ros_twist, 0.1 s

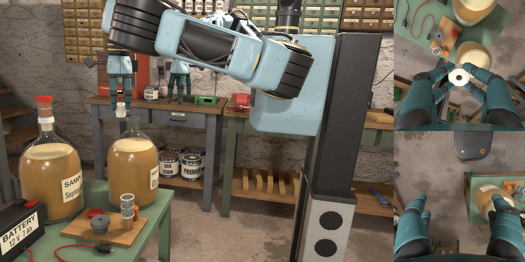R 379 -161 329, 0 0 -100, 0 100 0, 112, tips 19 -66 131, 19 66 131, -19 66 131, -19 -66 131. L 487 85 337, 0 0 -100, 50 -87 0, 13, tips 20 14 129, 19 -16 131, -19 -16 130, -19 16 130. Base. Camera 123 810 487, 18 -95 -27, -98 -20 4

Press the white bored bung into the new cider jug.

right_twist: {linear: {x: 0.000, y: 0.000, z: 0.000}, angular: {x: 0.00, y: 0.00, z: 0.00}}
right_gripper: {position: 0.112}
right_thumb: {thumb_x: 0.000, thumb_y: 0.000, thumb_z: 0.000}
right_index: {index_x: 0.000, index_y: 0.000, index_z: 0.000}
right_middle: {middle_x: 0.000, middle_y: 0.000, middle_z: 0.000}
right_ring: {ring_x: 0.000, ring_y: 0.000, ring_z: 0.000}
left_twist: {linear: {x: -0.004, y: -0.159, z: -0.008}, angular: {x: 0.01, y: -0.01, z: 0.37}}
left_gripper: {position: 0.000}
left_thumb: {thumb_x: 0.000, thumb_y: 0.000, thumb_z: 0.000}
left_index: {index_x: 0.000, index_y: 0.000, index_z: 0.000}
left_middle: {middle_x: 0.000, middle_y: 0.000, middle_z: 0.000}
left_ring: {ring_x: 0.000, ring_y: 0.000, ring_z: 0.000}
cmd_vel: {linear: {x: 0.000, y: 0.000}, angular: {z: 0.00}}
